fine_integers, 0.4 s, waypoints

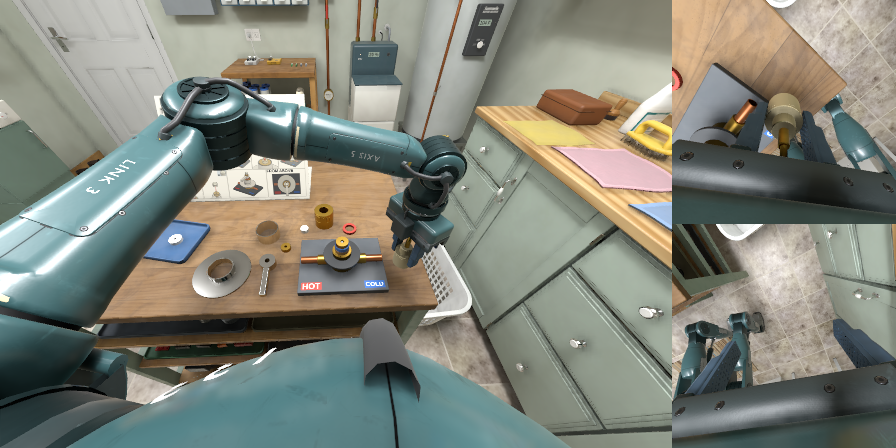R 311 -439 255, 0 0 -100, 0 -100 0, 110. L 417 -80 89, -1 1 -100, -78 -63 0, 39. Base. Head 10 46. Camera 109 13 470, 69 12 -72, 17 -99 0
31092,-43880,25543,31409,-1,4,11000,41700,-7965,8913,-28340,13477,261,3865,0,0,0,1691,7981

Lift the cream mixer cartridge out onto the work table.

31103,-43816,25522,31417,-1,6,11000,41608,-9807,3513,-27360,15297,158,0,-9,16,1,1687,7981
